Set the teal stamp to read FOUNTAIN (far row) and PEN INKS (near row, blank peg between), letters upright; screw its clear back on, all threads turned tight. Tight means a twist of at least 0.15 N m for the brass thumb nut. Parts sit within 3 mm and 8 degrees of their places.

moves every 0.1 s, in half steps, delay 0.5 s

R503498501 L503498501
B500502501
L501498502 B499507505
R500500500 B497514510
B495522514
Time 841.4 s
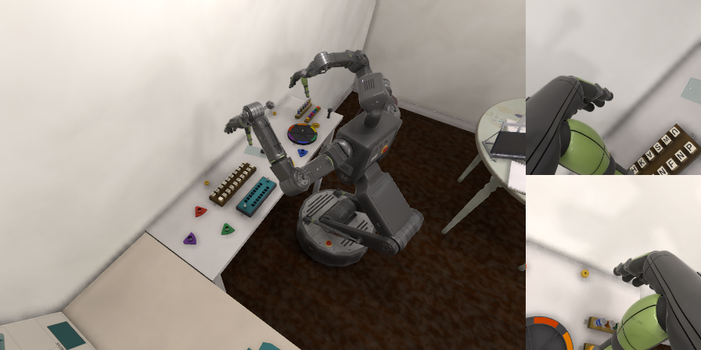C551 R546707566500600500433500574096t515488623i521606624m504606625r487607622l472604602e620681593 L476706476500600500568500426096t515512623i521394624m504394625r487393622l472396602e530699409

B493529518
B492536523
B491541527
B490546530
B488551533
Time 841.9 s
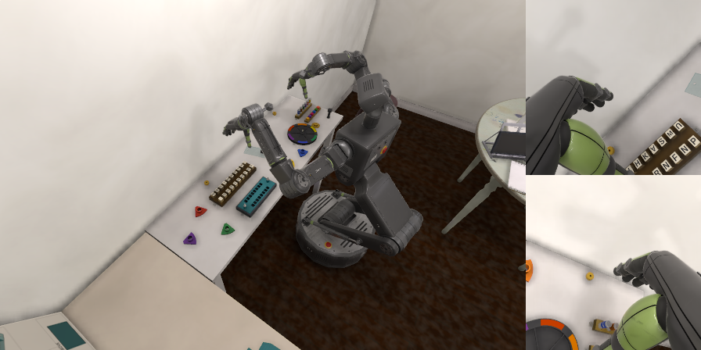C551 R543707562500600500432500573096t515488623i521606624m504606625r487607622l472604602e617681591 L474706471500600499569500428096t515512623i521394624m504394625r487393622l472396602e529699405

B487555536
B487557538
B486560540
B485560540
B485561540
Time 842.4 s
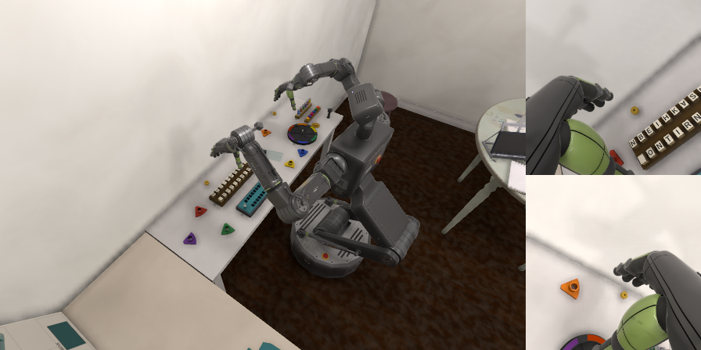C551 R524707535500600500425500566096t515488623i521606624m504606625r487607622l472604602e597681573 L464706438500600499576500435096t515512623i521394624m504394625r487393622l472396602e526699380

B486561540
B486559539
B487557537
B488554535
B489550533
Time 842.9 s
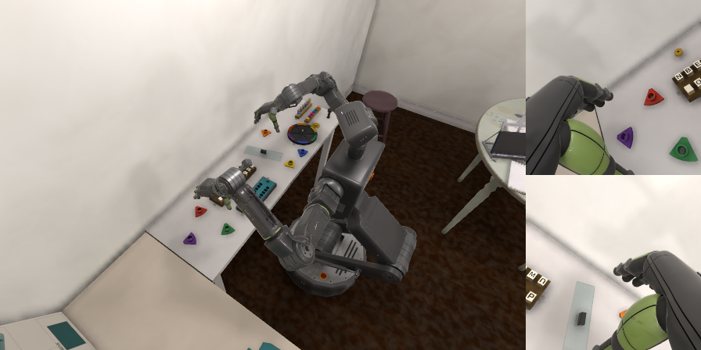C551 R504707497500600500417500556096t515488623i521606624m504606625r487607622l472604602e570681541 L458707392500600499584500445096t515512623i521394624m504394625r487393622l472396602e527699340

B489546531
B490540526
B492534522
B494528518
B496521514
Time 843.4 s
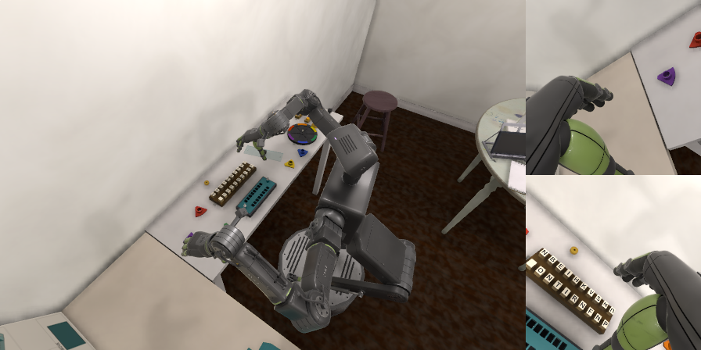C551 R487707448500600500409500542096t515488623i521606624m504606625r487607622l472604602e547681505 L457706337500600500591500459096t515512623i521394624m504394625r487393622l472396602e533699300

B497513509
B499506505
hold
hold
hold
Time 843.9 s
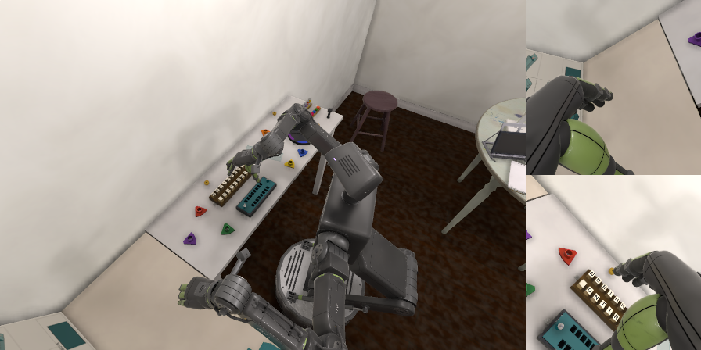C551 R481707419500600500406500534096t515488623i521606624m504606625r487607622l472604602e534681480 L461706307500600500594500467096t515512623i521394624m504394625r487393622l472396602e540699274

hold
R501498497
hold
hold
hold
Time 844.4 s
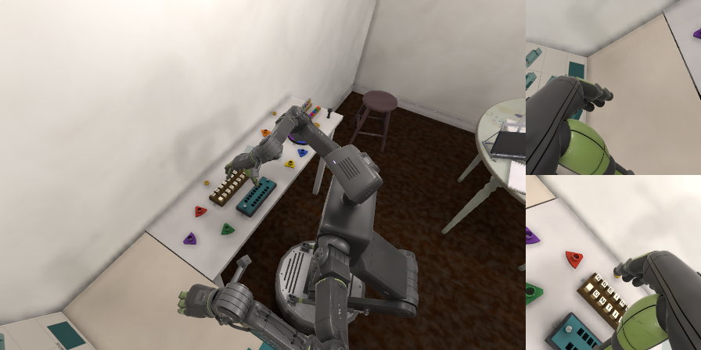C551 R480707416500600500406500533096t515488623i521606624m504606625r487607622l472604602e532681476 L462706304500600499595500468096t515512623i521394624m504394625r487393622l472396602e542699270

R501494502 L501492502
R501482502e498482497 L501482502e499486498
R501466502e498466497 L501468502e499472498
R501454502e501456497 L501454502e500458500
R501448502e501454494 L501444502e500448504
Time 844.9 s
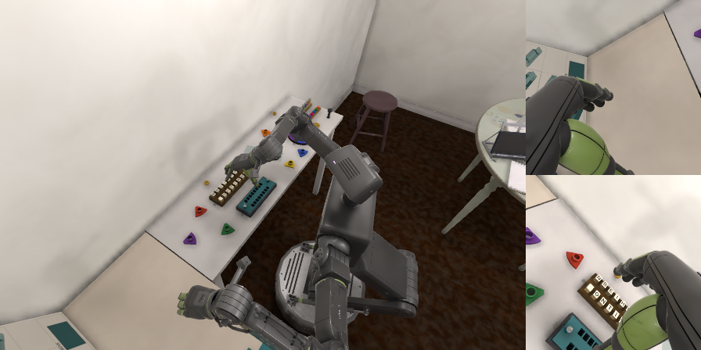C551 R480707416500600500406500533096t515488623i521606624m504606625r487607622l472604602e532681475 L462706303500600499595500468096t515512623i521394624m504394625r487393622l472396602e542699270

R501450502e500456496 L501448502e499452503
R501454502e500456496 L501454502e500458500
R501458502e499458498 L501458502e499462498
R503456501e499456498 L501454502e499460498
R504454502e499456498 L502454503e497458499
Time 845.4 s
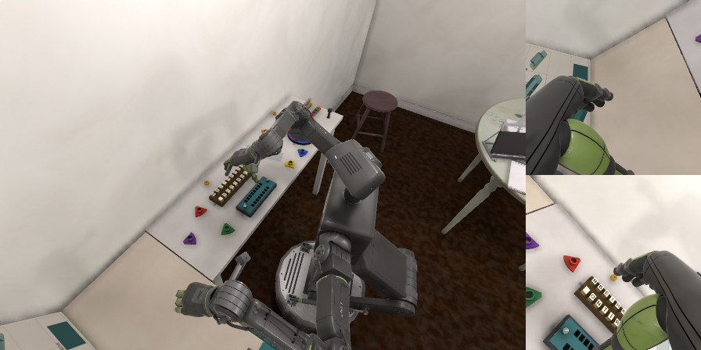C551 R480700416500600500406500533096t515488623i521606624m504606625r487607622l472604602e532675475 L462700303500600499595500468096t515512623i521394624m504394625r487393622l472396602e542693270

R502456503e499456498 L502454503e500460500
R502458503e499458498 L501456502e500460500
R501464502e499460498 L501462502e499466498
R501476502e496468500 L501474502e497480495
R501490502 Le500494496
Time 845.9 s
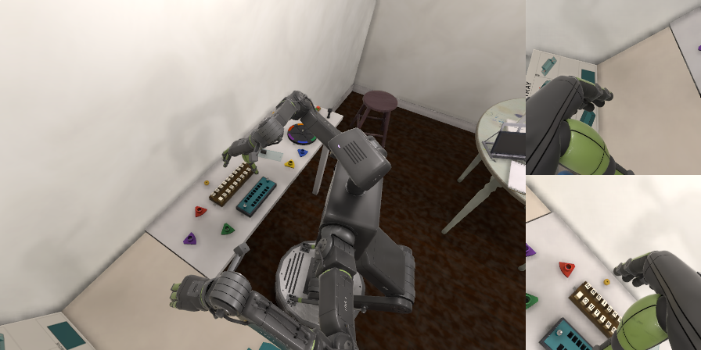C551 R480686416500600500406500533096t515488623i521606624m504606625r487607622l472604602e532663475 L462686303500600499595500468096t515512623i521394624m504394625r487393622l472396602e542680270

hold
hold
hold
hold
hold
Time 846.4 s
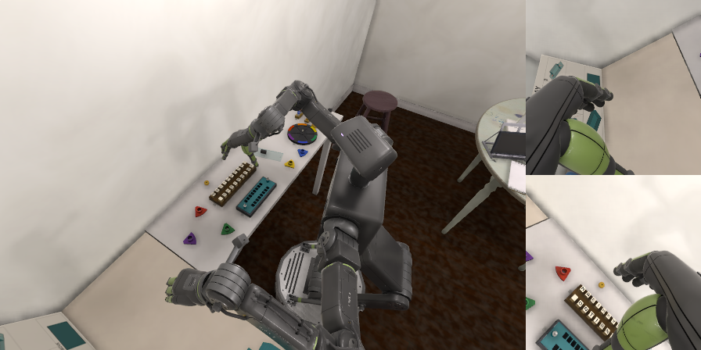C551 R480678416500600500406500533096t515488623i521606624m504606625r487607622l472604602e532653475 L462677303500600500595500468096t515512623i521394624m504394625r487393622l472396602e542670270

Ri499500500m500490500r500497501
Ri497500500m500466493r500476499l501488505
Ri495500500m501445471r501442481l505457504
Ri495500500m502451457r502440455l507437480
Rm502474462r503463450l505450456
Rm501492480l503479458
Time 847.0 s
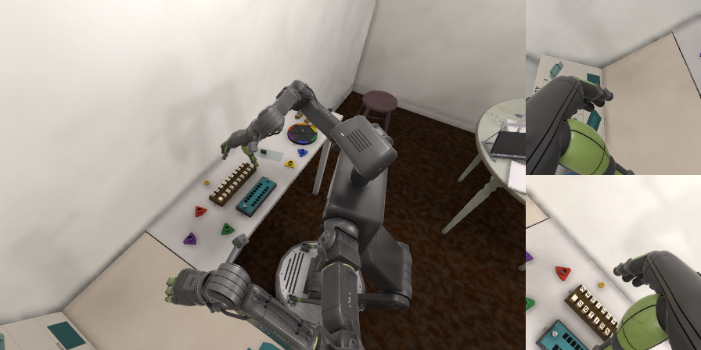C551 R480678416500600500406500533096t515488623i521606624m504606625r487607622l472604602e532653475 L462677303500600499595500468096t515512623i521394624m504394625r487393622l472396602e542670270

Rm500498493
Rm500500495l500502493
Rm500500496r500500498l500501497
R505500504t500508502i500486502r500500496l500500497
R506506510t500512502i500483502e506496506
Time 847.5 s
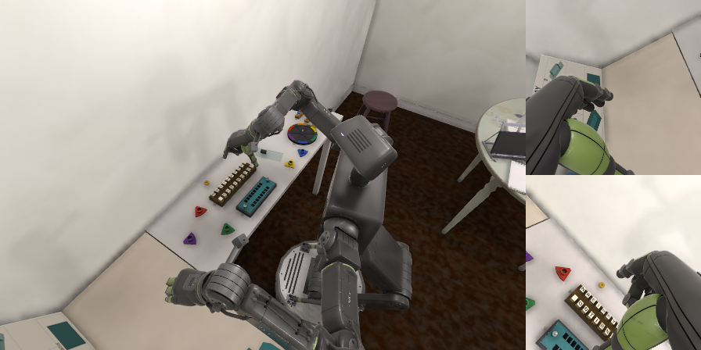C551 R480678416500600500406500533072t515488623i515605624m506544581r490540575l478537575e532653475 L462677303500600499595500468096t515512623i521394624m504394625r487393622l472396602e542670270

R510516520500502500500t500512501i500485501e514492517
R518528536500506500500t500511500i500489500e519496533
R524540549501508502500t500509500i500489500e519510545
R527550556499508503500t500510500i500489500e517522553
R527554561498510501500t500510500i500489500
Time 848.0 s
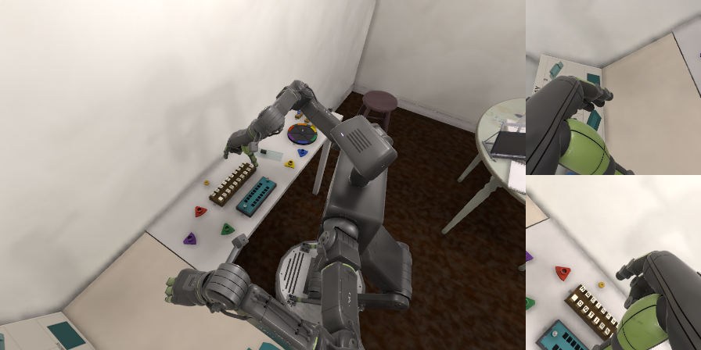C551 R480678416500600500406500533064t515492624i515597625m506543575r490540567l479539560e532653475 L462677303500600499595500468096t515512623i521394624m504394625r487393622l472396602e542670270

R528556563500510500500t500509500i500489500
R529556560501510502500t500509500i500494500
R529556560501510502500t500509500i500495500
R529556560500510500500
R530558561502510499500t500508498i501489497m500500499r500501499l500500499
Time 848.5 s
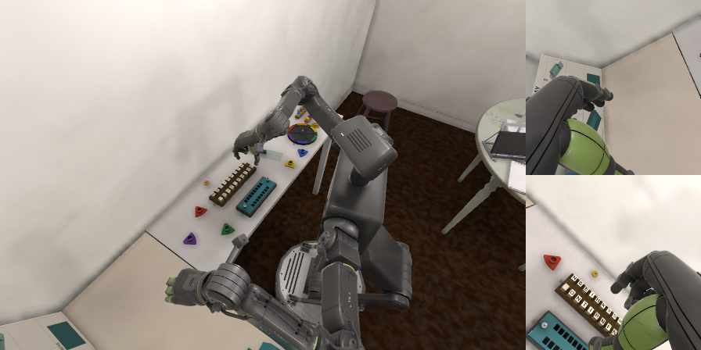C551 R486689427499600500408499538037t515509625i515578626m506543575r490540566l479539560e537654486 L462677303500600499595500468096t515512623i521394624m504394625r487393622l472396602e542670270

R528556563501510502500t500505500i500499500m500501500r500501500l501500500
R527556561501510502500t500510498i501491498m500500499r500500499l500500499
R529554560500510500500t500499500i499505501
R527552556500508500500t499499500m500500501r500500501l500500501
R523544547500506500500i499506501m500500501l500500501
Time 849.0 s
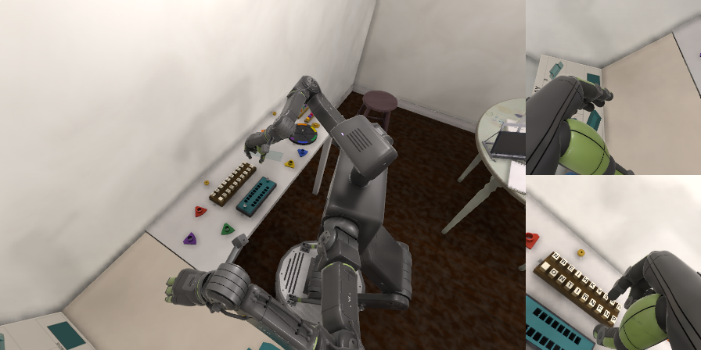C551 R493705443498600500412498547019t515522625i515568626m506543575r490540566l479539560e544663501 L462677303500600500595500468096t515512623i521394624m504394625r487393622l472396602e542670270

R517530534502504499500
R510516520503504501500
R505506508
R502500503500500500500
hold
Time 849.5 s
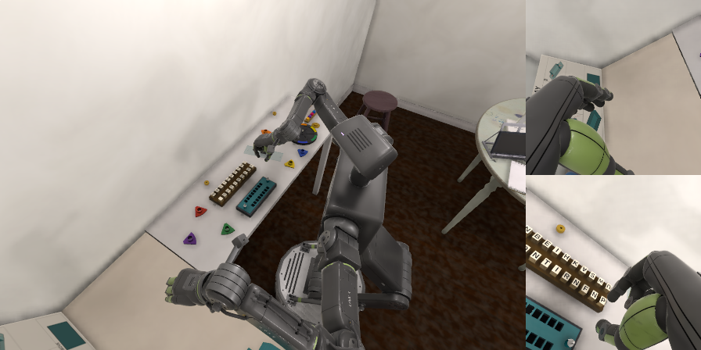C551 R500720459498600501416497554014t515526624i515567625m506544574r490540566l479539559e554673513 L462677303500600499595500468096t515512623i521394624m504394625r487393622l472396602e542670270

hold
hold
hold
R502498503
hold
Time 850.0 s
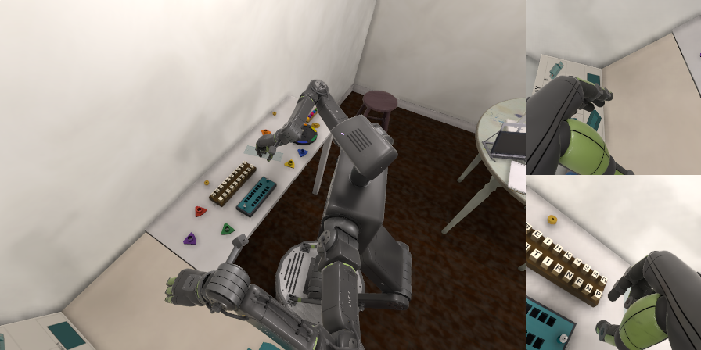C551 R502723462497600502417497556015t515526624i515567625m506544575r490540566l479539560e558677516 L462677303500600500595500468096t515512623i521394624m504394625r487393622l472396602e542670269

hold
R495506508
R489514516
R478530528
R470544538e510524508
R463554545e512528511
R457558551e512532511
R457558551
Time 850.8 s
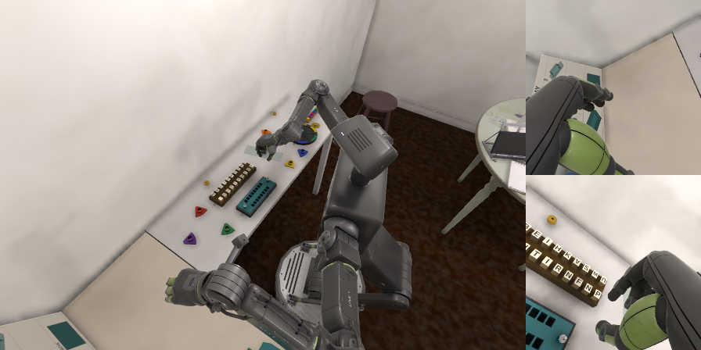C551 R502724463497600502417497555015t515526624i515567625m506544575r490540566l479539560e559677516 L462677303500600499595500468096t515512623i521394624m504394625r487393622l472396602e542670270

R457560551
R457558551501502502500
R457560551
R461556547
R465548542498500501500
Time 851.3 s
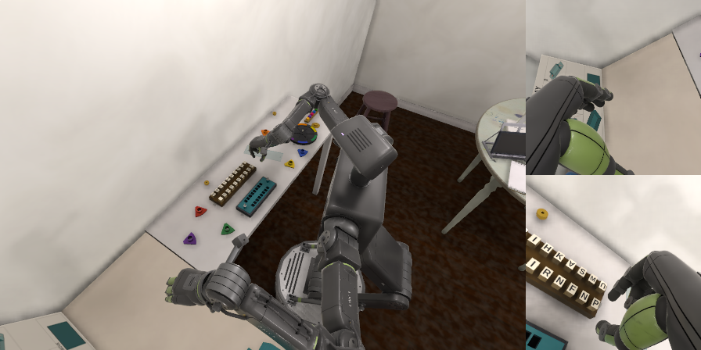C551 R493736473498600502417497556015t515526624i515567625m506544575r490540566l479539560e561684519 L462677303500600499595500468096t515512623i521394624m504394625r487393622l472396602e542670270

R473534529
R486520519
R495508508
R500500504
R501498502
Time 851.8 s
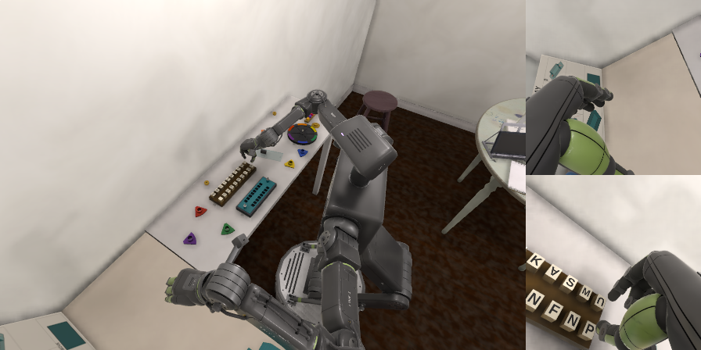C551 R482751485498600502417497556015t515526624i515567625m506544575r490540566l479539560e561692520 L462677303500600499595500468096t515512623i521394624m504394625r487393622l472396602e542670270

hold
hold
R502502499
R502506499
R503508501
R501508502
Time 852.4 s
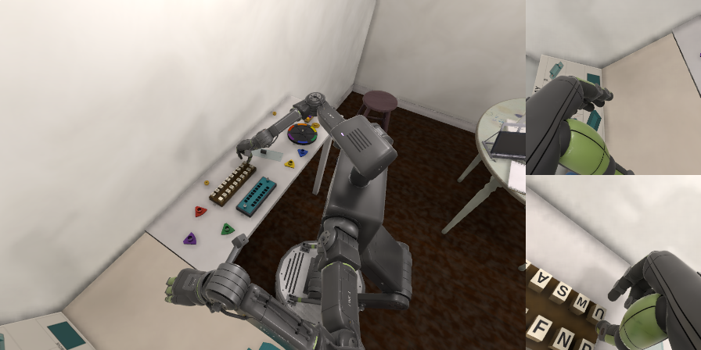C551 R477757491498600502417497556015t515526624i515567625m506544575r490540566l479539560e560695520 L462677303500600499595500468096t515512623i521394624m504394625r487393622l472396602e542670270

R501510502
R501510502
R503508501
R503508501
R503510501
R501510502
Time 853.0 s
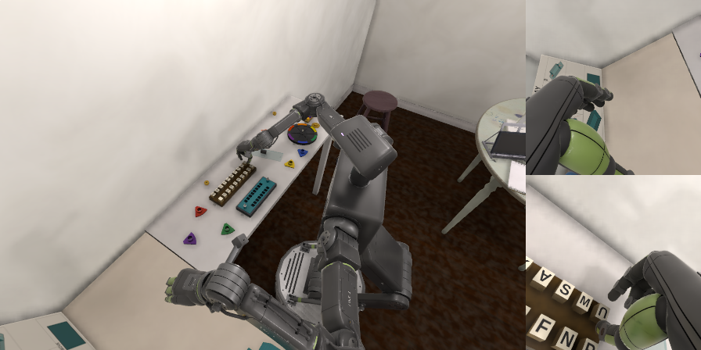C551 R477759490498600501417497556015t515526624i515567625m506544575r490540566l479539560e560696520 L462677303500600499595500468096t515512623i521394624m504394625r487393622l472396602e542670270

R500508500
R500508500
R503498501t501500500
hold
hold
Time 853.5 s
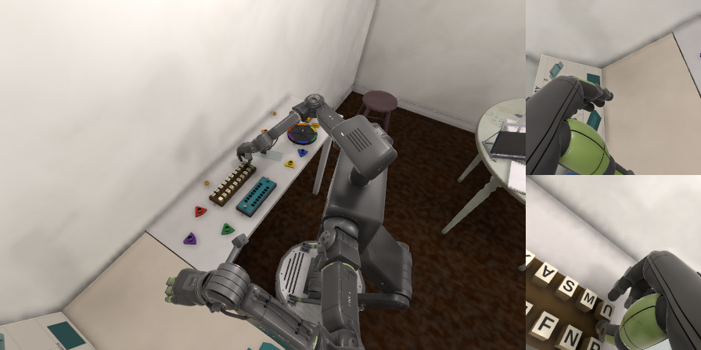C551 R477762491498600502417497556015t515526624i515567625m506544575r490540566l479539560e560697519 L462677303500600499595500468096t515512623i521394624m504394625r487393622l472396602e542670270

R501500502
hold
hold
R502496499
R503492498t500504500i500495500
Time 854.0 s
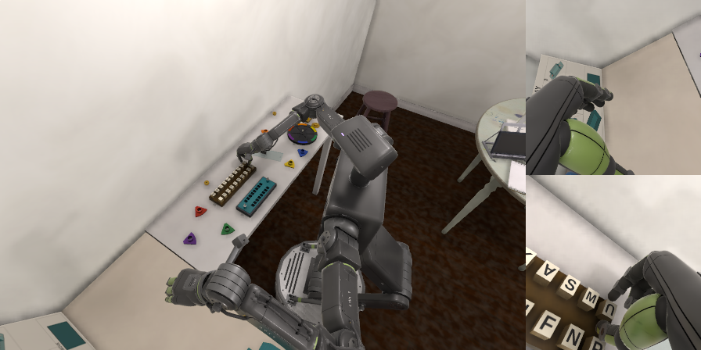C551 R477763490498600502417497556015t515526624i515567625m506544575r490540566l479539560e559697519 L462677303500600499595500468096t515512623i521394624m504394625r487393622l472396602e542670270

hold
R501498502t500504500i500495500
Rt500504500i500495500
Ri500495500
R503496501t500499500i500498500
R503490501t500506499i501494498m500500499r500500499l500500499
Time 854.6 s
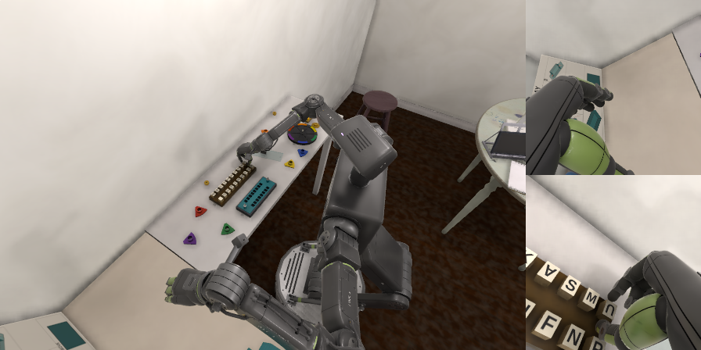C551 R477762490498600502417497556014t515527624i515567625m506543575r490540566l479539560e559697519 L462677303500600499595500468096t515512623i521394624m504394625r487393622l472396602e542670270

R501484502t501512496i502488495m500500497r500500497l501500497
R501478502t502517495i503485494
R503472501m500500497r500500497l501501497
R503466501t502517495i503485495m500500497r500500497l501500497
R503458501500502500500i502485495m500500497l500500498
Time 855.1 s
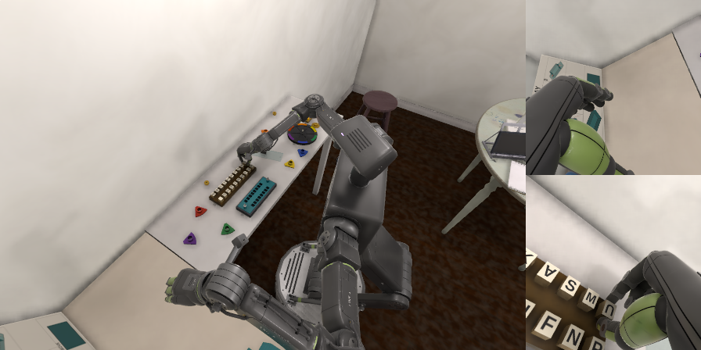C551 R477762490498600502417497556008t515529625i515561626m506543575r490540566l478539560e559697519 L462677303500600499595500468096t515512623i521394624m504394625r487393622l472396602e542670270

R502454499500506500500m500500497r500500497l500500498
R504468488500522500500
R505488475500540500500t502516495m500500497r500500497l500501498
R506498461500562500500
R509500451499582498500m500500497r499501498l500501498
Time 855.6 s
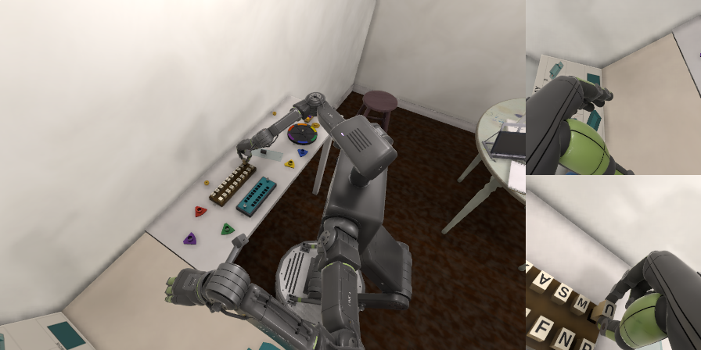C551 R477756490497600502417497556006t515531624i517559625m506544571r490540562l479539556e560695520 L462677303500600499595500468096t515512623i521394624m504394625r487393622l472396602e542670270

R510500446499594498500e399492425
R511500443499600498500m500501497r500501499l500501499e402464411
R512498445500602500500e414442403
R513498446502600499500r500501499l500501499e428440399
R513498446501600497500e442444399
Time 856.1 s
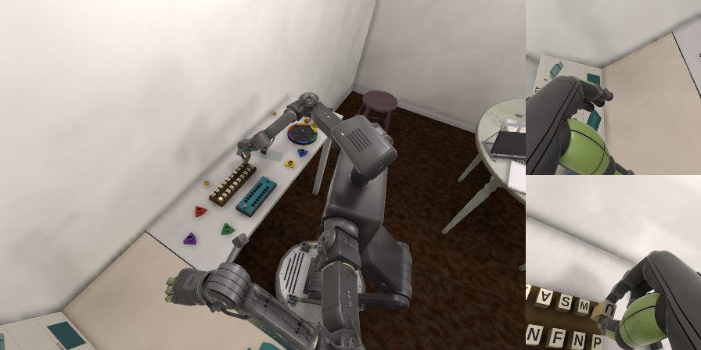C551 R478750484498600502443497582006t515531624i516560625m506544566r491540558l479540553e552692515 L462677303500600499595500468096t515512623i521394624m504394625r487393622l472396602e542670270

R513498446499602498500e455474415
R511496447498602501500r500501499e467508441
R511500447498602501500
R511500447500600500500
R511500447499600498500
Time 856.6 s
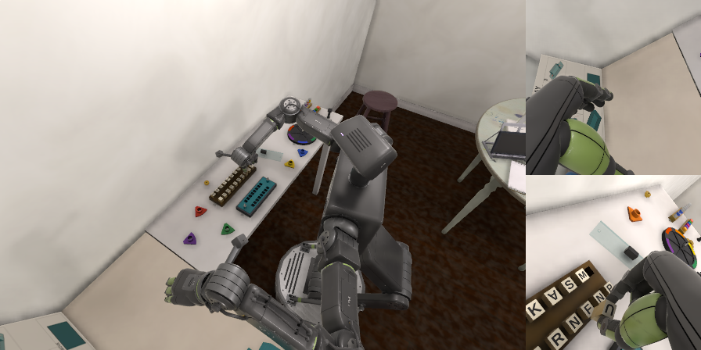C551 R481750469501600503531496595006t515531624i516560625m506545563r490542557l478542551e528683492 L461678303500600499595500468096t515512623i521394624m504394625r487393622l472396602e542670270

R511498447497600499500
R511500447498598501500
R512512452500590500500e514508529
R511522457498578501500
R509522470498556501500
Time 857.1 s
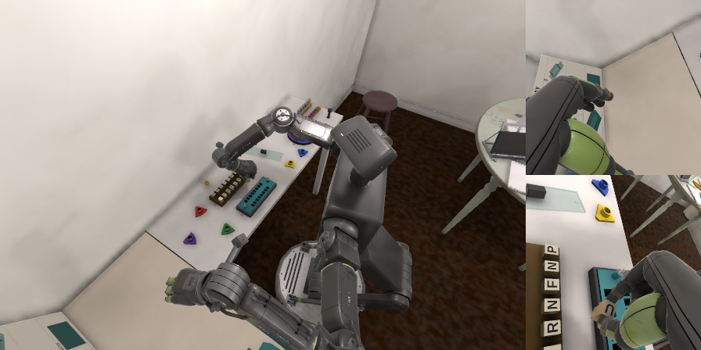C551 R483750456503600502592497540006t515531624i516560625m506545563r490542556l478542551e520684478 L462677303500600499595500468096t515512623i521394624m504394625r487393622l472396602e542670270

R507518481498536501500
R505510492498516501500
hold
hold
hold
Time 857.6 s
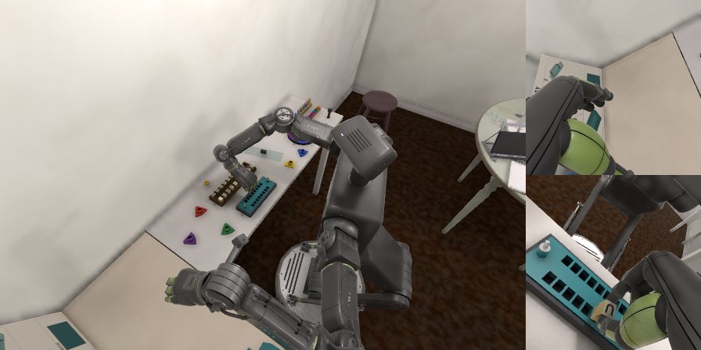C551 R485753441503600499588497453006t515531624i516560625m506545563r490542556l478542551e522688482 L462677303500600499595500468096t515512623i521394624m504394625r487393622l472396602e542670270

R501502502501502502500
R501508502t503516495
R502510503
R501510502
R503508501
R503508501
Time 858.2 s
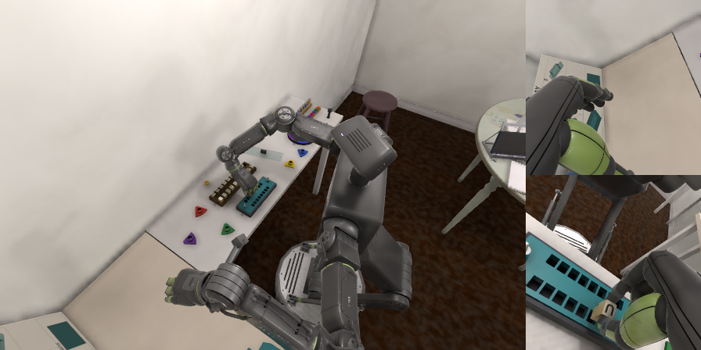C551 R486755439503600498583497444006t515531624i516560625m506545563r490542556l478542551e523689485 L462677303500600499595500468096t515512623i521394624m504394625r487393622l472396602e542670270

R501510502
R501510502
R503508501
R503508501
hold
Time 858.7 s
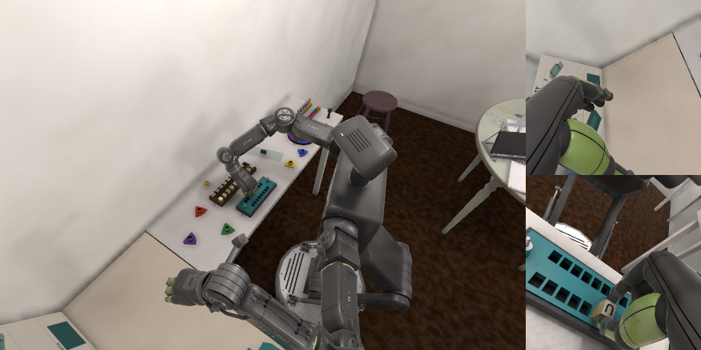C551 R486758439502600499582497443006t516531624i516560625m506545563r490542556l478542551e523690485 L462677303500600499595500468096t515512623i521394624m504394625r487393622l472396602e542670270

hold
hold
hold
hold
hold
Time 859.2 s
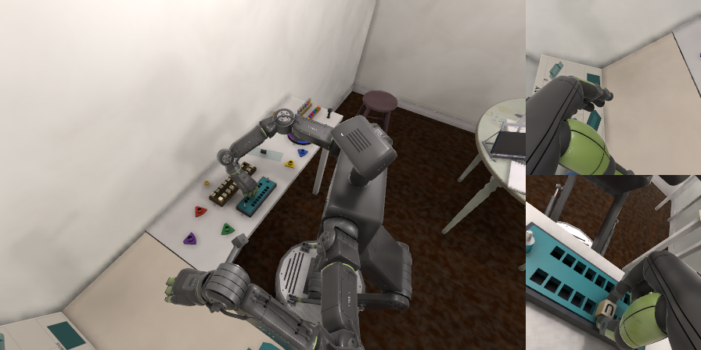C551 R485760439502600499582497443006t516531624i516560625m506545563r490542556l478542551e523692485 L462677303500600499595500468096t515512623i521394624m504394625r487393622l472396602e542670270

hold
R503500501t501508498i501492498
Rt500499500i500499500
R503488501t500498500i500502500
R503474501t500496500i500504500
R503460501t500495500i500507500m500500502r500499502l500499501
R502456503498498501500i499506500m500497504r500497503l501497503
R502466506498490501500t499499500m500499506r500498506l500499504
R497482509500478500500m500500506r500499504l500499503
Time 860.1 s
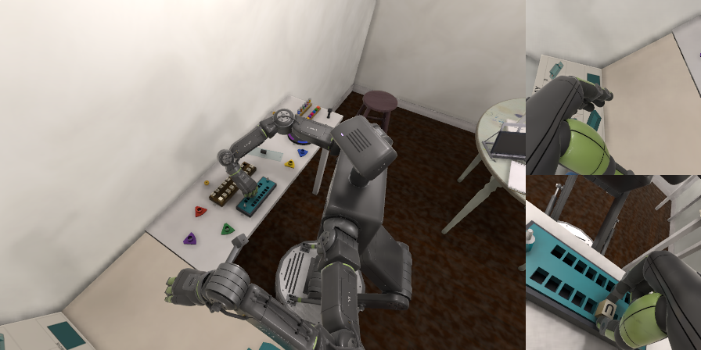C551 R486761439502600499582497443007t516530624i516560626m506545563r490542556l478542551e523692485 L462677303500600499595500468096t515512623i521394624m504394625r487393622l472396602e542670270

R492494517500458500500m500500503r500500503l500501504
R487498525500438500500m500500502r500500502l501499504
R485500529500422500500m500500502r500500502l501499504
R483500532503412501500m500501503r500500502
R482498535503406501500m500500502r500500502
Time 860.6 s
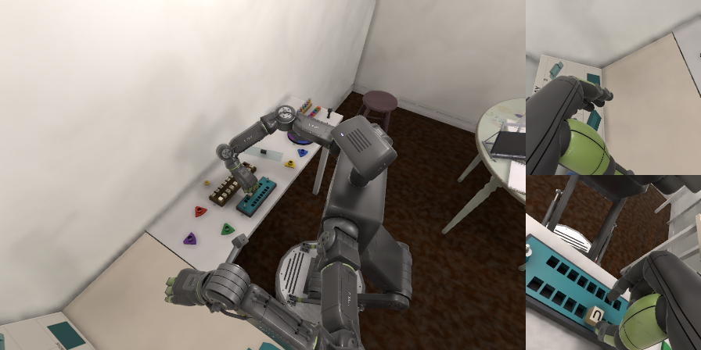C551 R485753440502600498584497446016t516525624i515568626m506543567r490540559l478540553e523688486 L462677303500600499595500468096t515512623i521394624m504394625r487393622l472396602e542670270

R482496535501406502500m500500502r500500502e493476471
R482498535501406502500m500500502
R482498535501406502500
R482498535501406502500
R482498535501408502500
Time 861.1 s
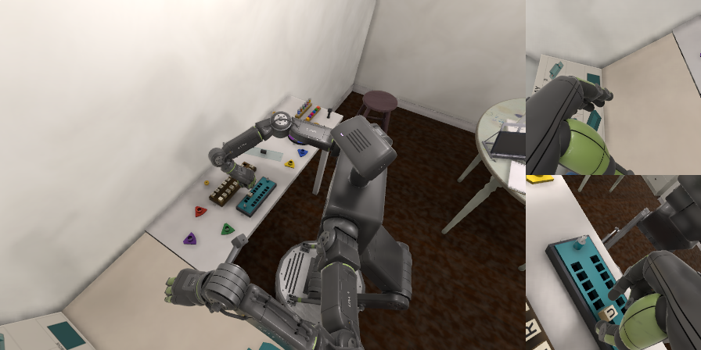C551 R482752445503600499600497493015t515526624i515568626m507543571r490540563l479539559e518689475 L461678303500600499595500468096t515512623i521394624m504394625r487393622l472396602e542670270

R482498535502406499500
R482498535502406499500
R482496535501408502500
R482496535499406503500
R482498535500408500500
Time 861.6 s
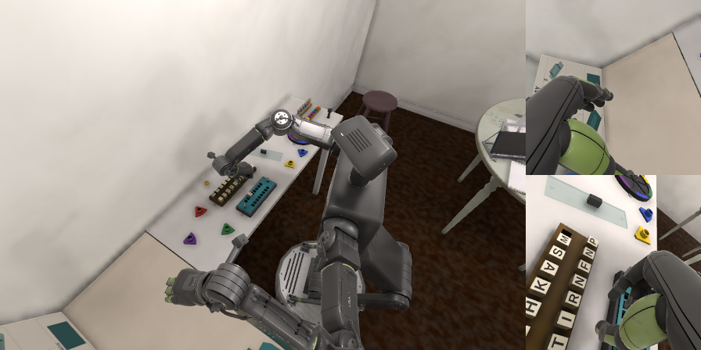C551 R476752456501600502562498578015t515526624i515568626m507543574r490540565l479539559e519682473 L462677303500600499595500468096t515512623i521394624m504394625r487393622l472396602e542670270

R482498535501408502500e554480565
R484506534501416502500
R486514530501428502500
R490520521500450500500
R495518515500470500500
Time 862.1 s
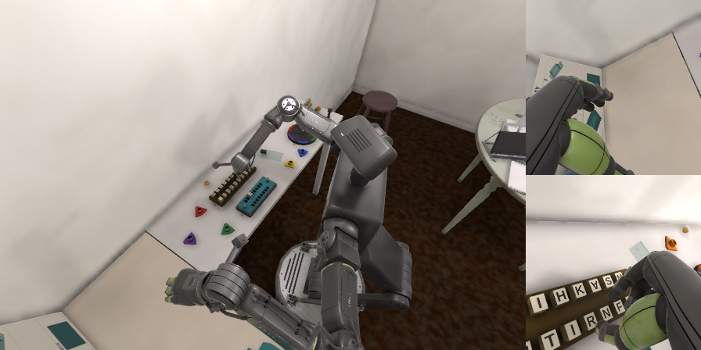C551 R470752465499600503480497598015t515526624i515568626m507543574r490540565l479539559e527674486 L462677303500600499595500468096t515512623i521394624m504394625r487393622l472396602e542670270

R498510508498486501500
hold
hold
hold
R501510502
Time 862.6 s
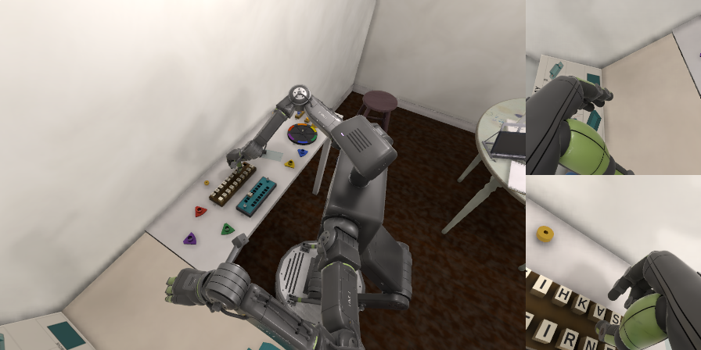C551 R466754472498600502423497564015t515526624i515568626m507543574r490540565l479539559e539674501 L462677303500600499595500468096t515512623i521394624m504394625r487393622l472396602e542670270

R501520502
R502524503
R502520503t500505500i500494500e495524503
R503514501
Rt500505500i500493500
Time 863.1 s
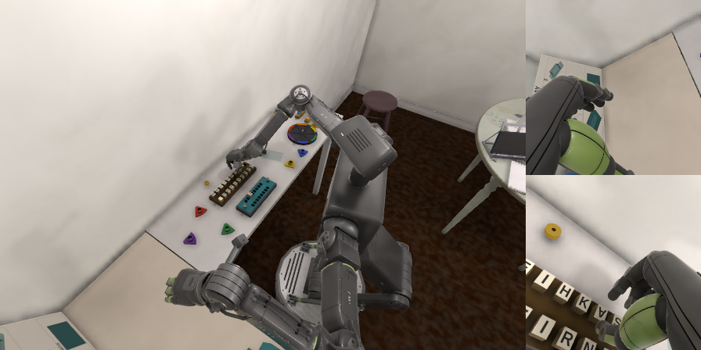C551 R466757473498600501417497556015t515526624i515568626m507543574r490540566l479539559e540675503 L462677303500600499595500468096t515512623i521394624m504394625r487393622l472396602e542670270

Rt500504500i501493500
Rt500501500i500495500
R501496502t501506498i501493497m500500499
R501490502t501512496i502488495m500500497r500500498l500500498
R503482501t502517494i503484493r500500497l501500497
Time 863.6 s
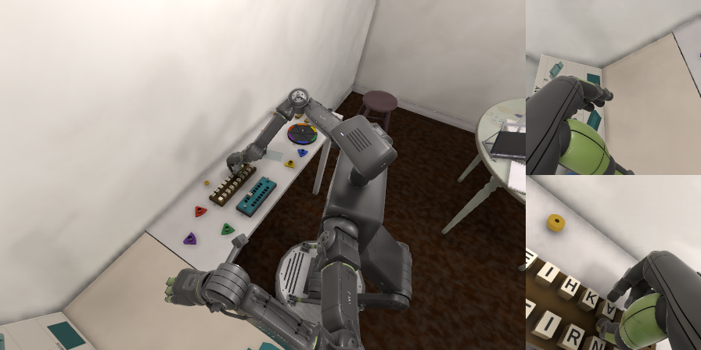C551 R466762474498600501418497557010t515529624i515564626m507543574r490540566l479539559e539679503 L462677303500600499595500468096t515512623i521394624m504394625r487393622l472396602e542670270

R503478501i503485495m500500497
R503472501m500500497r500500497l501501497
R501466502m500500497r500500497
R503458501500502500500i502484494m500500497l500500498
R504454500500506500500t501515496m500500497r500500497l500500498
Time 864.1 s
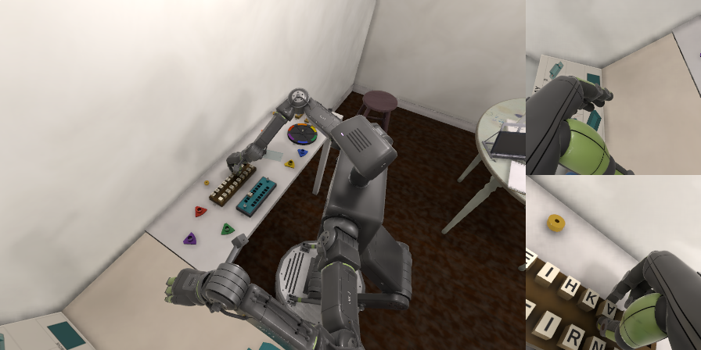C551 R466762474498600501418497557006t515531624i516560625m507544573r490540565l479539559e539679503 L461677303500600499595500468096t515512623i521394624m504394625r487393622l472396602e542670270

R508466495500520500500
R515486490500540500500m500500497r499501498l500501498
R522498483500562500500
R526500478500582500500e447496439
R529500474500594500500t503516495m500501498r500501499l500501499
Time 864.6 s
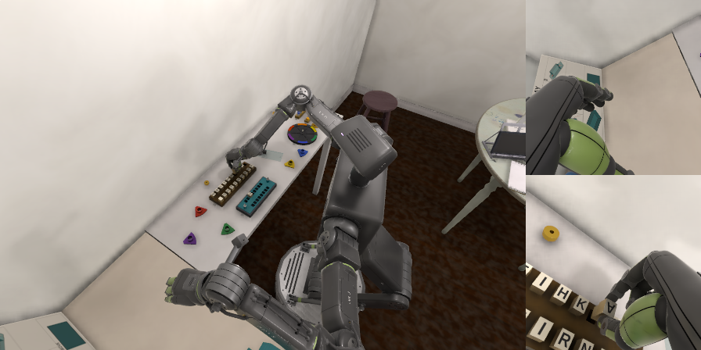C551 R466754473498600501418497557005t515532624i517561626m507544568r491540560l479540555e541675504 L462677303500600499595500468096t515512623i521394624m504394625r487393622l472396602e542670270

R531498475499600498500
R533500477499602498500
R533500477499600498500r500501499l500501499
R531500475499600498500
R531500475499600498500
